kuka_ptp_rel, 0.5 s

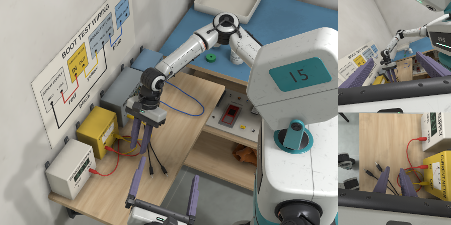R joints 108 47 -112 99 -73 57 -16, 524 -158 84, 18 34 -92, 88 -47 0, 30. L joints 48 42 0 107 -49 84 -48, 378 145 402, -5 -100 -7, -95 7 -32, 128. Torso joints 335. Camera 279 835 1427, 9 -65 -75, -99 -12 -1

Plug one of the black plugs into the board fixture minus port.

R: PTP_REL {A1 -3.34, A2 0.37, A3 3.56, A4 -2.43, A5 5.95, A6 5.98, A7 -23.97}
L: PTP_REL {A1 -0.11, A2 0.00, A3 0.03, A4 0.09, A5 -0.02, A6 -0.02, A7 -0.03}
